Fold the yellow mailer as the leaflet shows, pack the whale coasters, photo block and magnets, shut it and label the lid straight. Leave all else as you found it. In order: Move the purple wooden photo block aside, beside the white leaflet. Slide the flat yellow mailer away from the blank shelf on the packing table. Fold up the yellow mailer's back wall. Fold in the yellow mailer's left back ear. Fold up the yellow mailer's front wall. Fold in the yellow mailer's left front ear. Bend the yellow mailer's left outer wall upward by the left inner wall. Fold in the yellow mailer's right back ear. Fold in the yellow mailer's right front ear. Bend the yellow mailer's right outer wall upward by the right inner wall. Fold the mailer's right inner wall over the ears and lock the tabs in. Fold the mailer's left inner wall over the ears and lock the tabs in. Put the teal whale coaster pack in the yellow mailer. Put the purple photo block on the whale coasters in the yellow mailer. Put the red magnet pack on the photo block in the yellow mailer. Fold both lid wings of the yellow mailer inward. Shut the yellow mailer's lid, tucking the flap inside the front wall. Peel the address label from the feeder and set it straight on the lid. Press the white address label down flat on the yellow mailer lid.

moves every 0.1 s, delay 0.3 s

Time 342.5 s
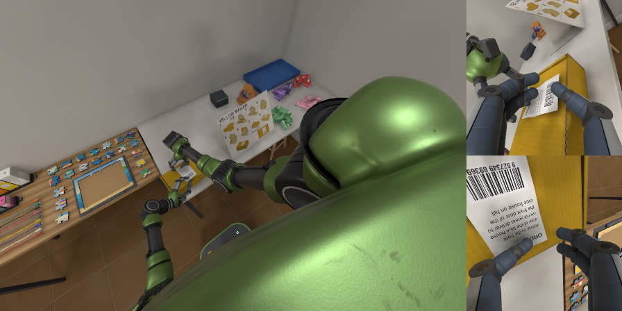C560 R415713355458587472429450451031t500476645i512524647m488524646e493641310 L434708330535520592547581465015t500517646i512485646m488485647e446657213

R513507488499500499500 L470492471
R515507485 L472492471
R515508484 L472492471
R514508484 L472492471
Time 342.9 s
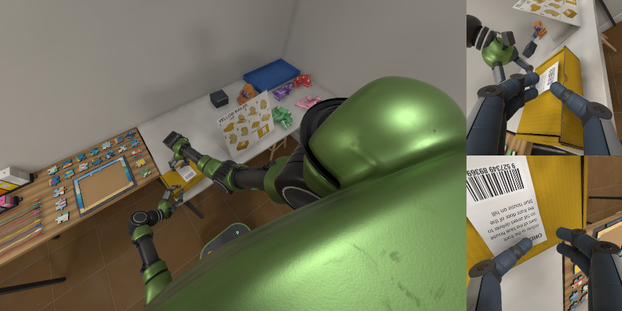C560 R416713354458586473429450450031t500475646i512524647m488524646e494642309 L425706317535519592547581465014t500516645i512485646m488485647e450657208

R514508485 L471493472
R514508484 L473493474
R515508484 L482495482
R515508484t500486503 L492497491
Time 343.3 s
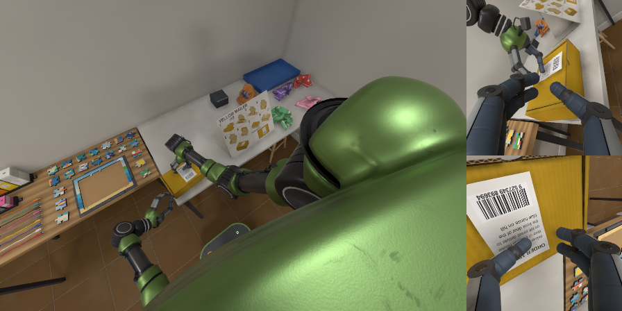C560 R419713350458587473429450450033t500474645i512524647m488524646e498645305 L414703306535519592547581465014t500516645i512485646m488485647e450657208

R515508485
R514508485
R514508485
R514508485
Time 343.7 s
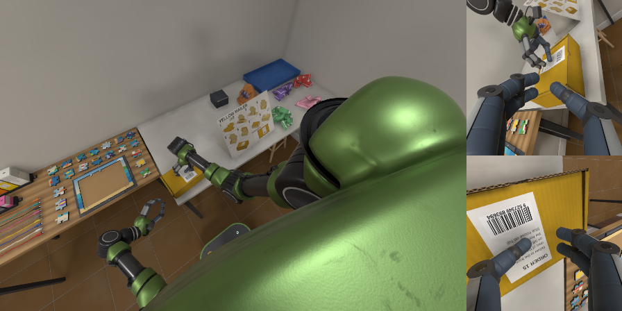C560 R423713346458587473429450450033t500474645i512524647m488524646e503648301 L407701299535519592547581465014t500516645i512485646m488485647e450657209

R514508485t500487502
R513508485
R511508488
hold
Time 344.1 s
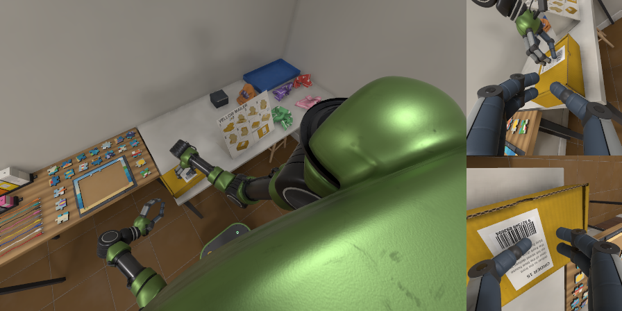C560 R426714342458587473429450450032t500474646i512524647m488524646e507651298 L406701299535519592547581465014t500516645i512485646m488485647e450657209

hold
hold
hold
hold
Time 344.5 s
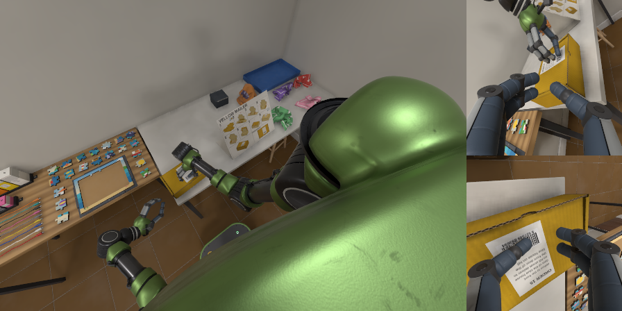C560 R429714340458587473429450450032t500475645i512524647m488524646e510652296 L406701299535519592547581465014t500516645i512485646m488485647e450657209

R502499497
R499492501
R487490515
R477494528t500492502
R479500525t500499501
R489507513t500508499
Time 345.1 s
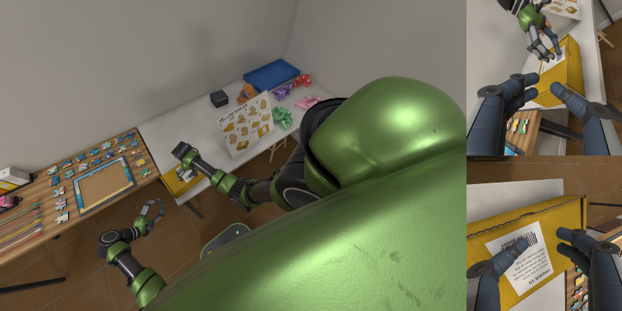C560 R429712340459587472429450451040t500467647i512524647m488524646e510652296 L406701299535519592547581465014t500516645i512485646m488485647e450657209

R498511503t500509498
R501513499t500507498
R501510498t500504499
R501506498t500501500
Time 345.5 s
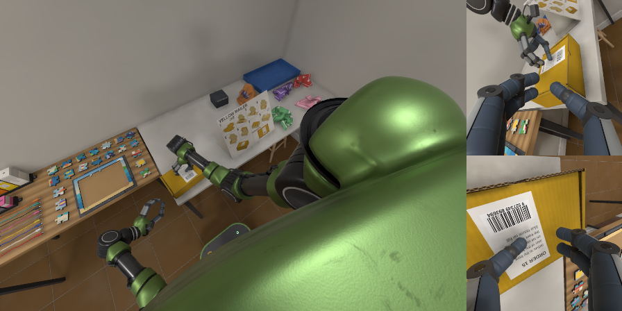C560 R422712347459587472428450451037t500470647i512524647m488524646e502647302 L407701299535519592547581465014t500516645i512485646m488485647e450657209

R500497497t500498501
R498489499t500496502
R488487511
R479491524
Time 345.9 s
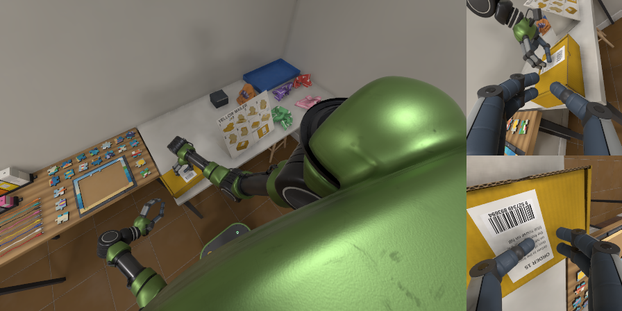C560 R422714348459587472428450451028t500479644i512524647m488524646e501647303 L406701299535519592547581465014t500516645i512485646m488485647e450657209

R482500522
R491506512
R499510502
R501510499t500500499
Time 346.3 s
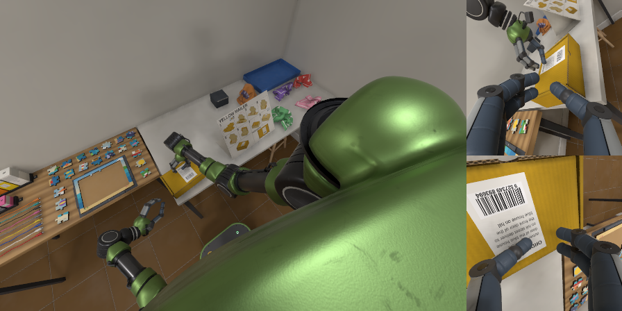C560 R417711352459587471429450451032t500475646i512524647m488524646e497644306 L407701299535519592547581465014t500516645i512485646m488485647e450657209

R501508498
hold
Rt500495501
R500504498t500494502
